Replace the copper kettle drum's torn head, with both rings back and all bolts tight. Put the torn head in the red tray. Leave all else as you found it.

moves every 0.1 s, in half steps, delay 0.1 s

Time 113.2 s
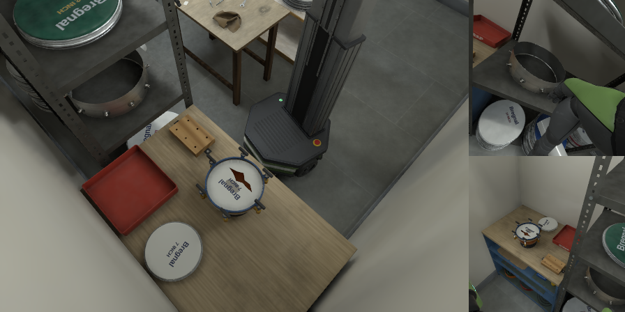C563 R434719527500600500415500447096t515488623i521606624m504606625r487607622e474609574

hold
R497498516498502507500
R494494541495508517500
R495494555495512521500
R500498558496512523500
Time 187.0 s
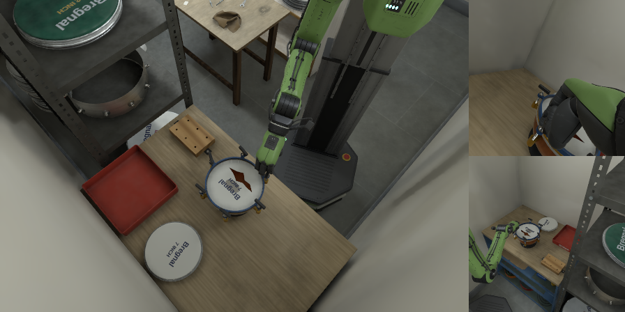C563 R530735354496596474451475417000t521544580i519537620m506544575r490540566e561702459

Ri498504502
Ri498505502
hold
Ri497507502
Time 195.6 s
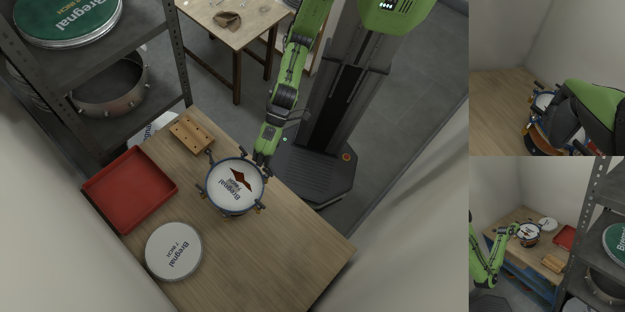C563 R528731361495596474452475416000t521544580i517548624m506544575r490540566e560702465

R499468473529498498500
R505474466537496495500
R509476471534494494500
R507482485522494496500
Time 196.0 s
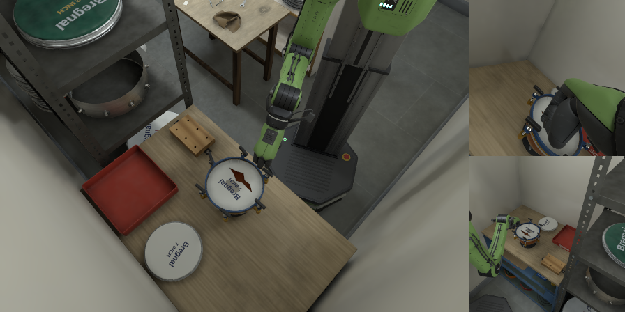C563 R529724356499600493453494412000t521544580i517548624m506544575r490540566e558702451

hold
R501498502
hold
Ri500501500
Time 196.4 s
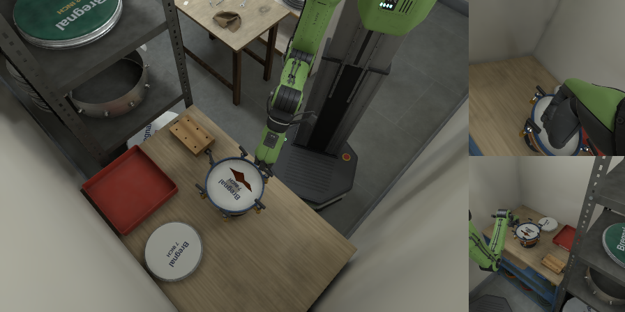C563 R529722356500600500455500411000t521544580i517548624m506544575r490540566e557701443

Rt500500508i499509503m500500504
Rt498492529i500528505m499505522
Rt496467542i501545502m498522541
Rt495449532i504541498m499554542
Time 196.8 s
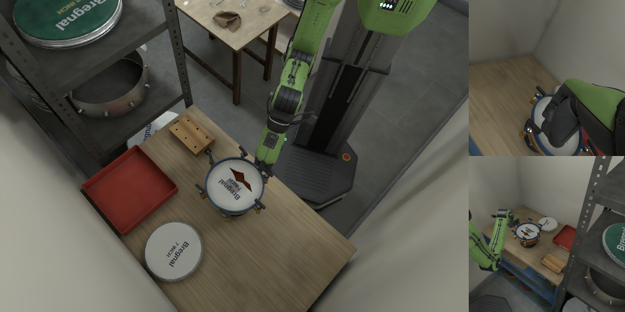C563 R529722355500600500455500411000t520544592i517560628m507544583r490540566e557701443

Rt497456513i506527496m500551526
Rt498474499i505517496m503537507
Rt499489498m502516500
Rt500495499
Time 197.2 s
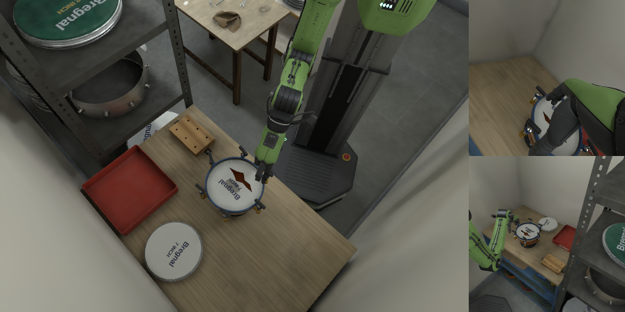C563 R529722355500600500455500411096t515491624i523603625m506602626r490540566e557701443

Rm500503500
hold
Rt500504501i501496501m500496500
Rt500512501i501488501m500488500
Rt500512501i500487501m500488500
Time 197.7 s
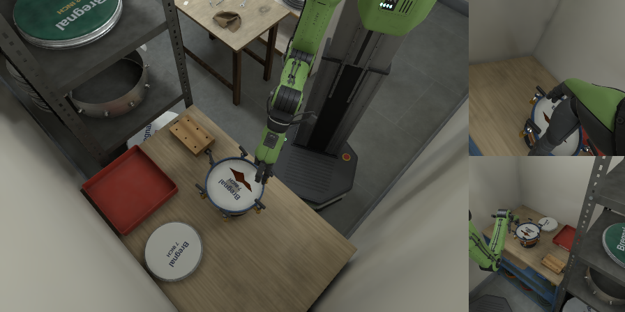C563 R529722355500600500455500411096t515490624i524603625m506603625r490540566e557701443

Rt500513500i500489500m500488500
Rt500512500i500489500m500488500
Rt500513500i500489500m500488500
Rt500513500i500489500m500488500
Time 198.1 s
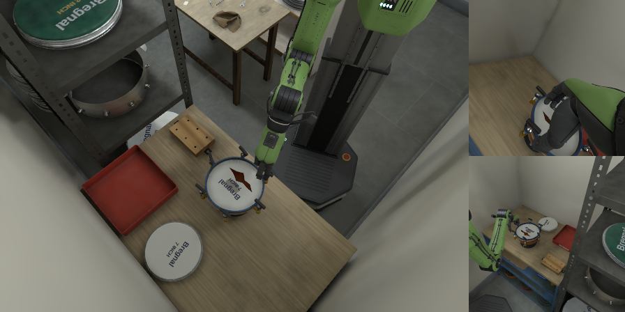C563 R529722355500600500455500411064t515507624i524586626m506586625r490540566e557701443

Rt500511500i500489500m500488500
Rt500510500i500488500m500488500
Rt500509500i500488500m500488500
Rt500508500i500494500m500494500
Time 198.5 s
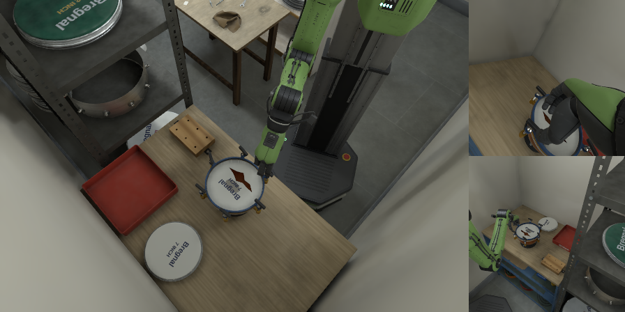C563 R529722355500600500455500411035t515521624i524571626m506571626r490540566e557701443

Rt500503500i500496500m500496500
Rt500503500
Rt500503499i500497499m500497499r500500499
Rt500502500i500500499m500500499
Rm500501500
hold
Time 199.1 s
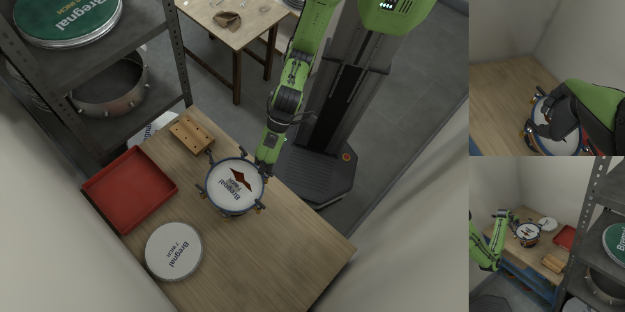C563 R529722355500600500455500411021t515529624i524565625m506565625r490540566e557701443

Rr500500501
Ri500500501
hold
R500502500
R500504500
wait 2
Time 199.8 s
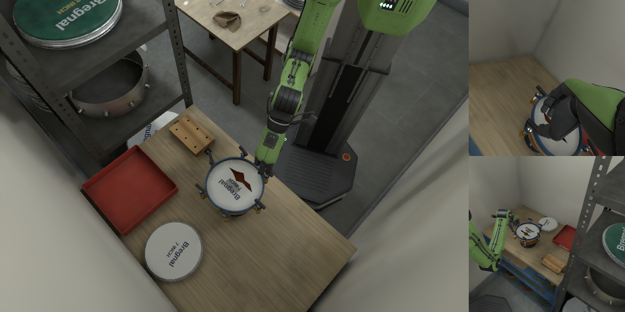C563 R529723355500600500455500411022t515528624i524566626m506566625r490540566e557701443

hold
R500524500
R499546498500498500500
R502554499
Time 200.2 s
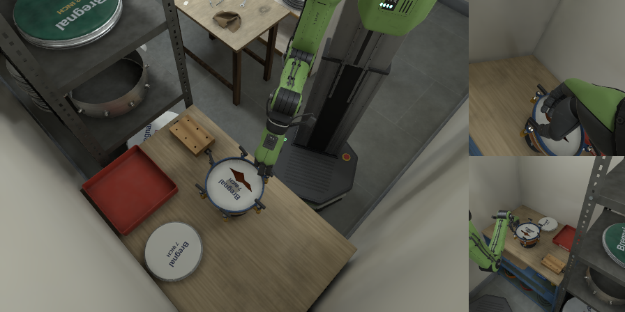C563 R529724355500600500455500411022t515528624i524565626m506566625r490540566e558701444

R503548501
R501528502
hold
hold
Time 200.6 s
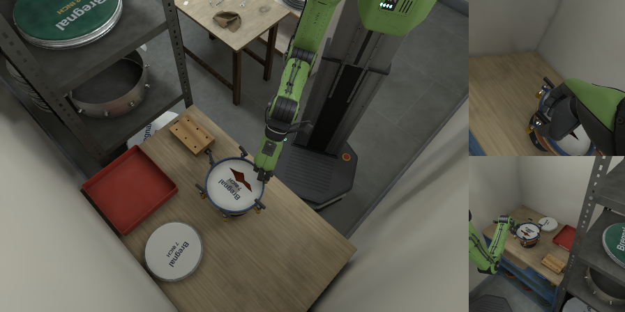C563 R529734355500600500456500410022t515528624i524565626m506566625r490540566e559702446

R500500500
Rt500504500i500494500m500496500
Rt500505500m500495500
Rt500505500i500493500m500495500
Rt500505500i500493500m500495500
Rt500504500i500493500m500495500
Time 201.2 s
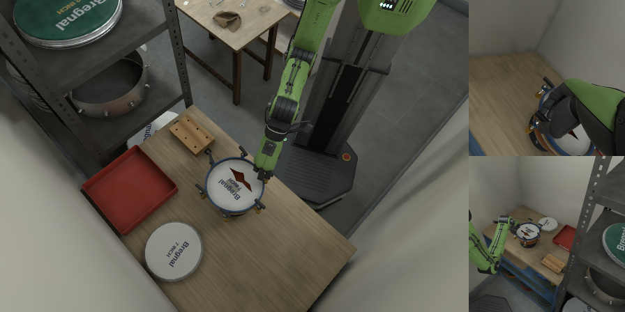C563 R529734355500600500456500410012t515533624i524560626m506561625r490540566e559702446

Rt500505500i500493499m500495500
Rt500503499i499496498m500499499
Rt500507497i498495498m500498498r500500498
Rt501512495i498494497m499496497r500500497
